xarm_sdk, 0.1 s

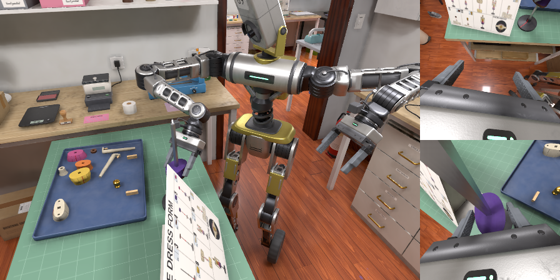R 504 -131 164, 70 -5 -71, -8 -100 0, 71. L 369 322 284, 50 -42 -76, -77 -62 -16, 110. Base. Camera 1057 302 751, -73 -40 -56, -48 88 0
right.set_servo_cartesian([503.7, -131.2, 164.2, 180.0, -44.9, -4.3])
right.set_gripper_position(545)
left.set_servo_cartesian([368.8, 321.9, 284.4, -168.1, -39.0, -58.5])
left.set_gripper_position(850)
base.move(0.0, 0.0, 0.0)

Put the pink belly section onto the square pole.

right.set_servo_cartesian([503.5, -131.3, 164.5, 180.0, -44.9, -4.3])
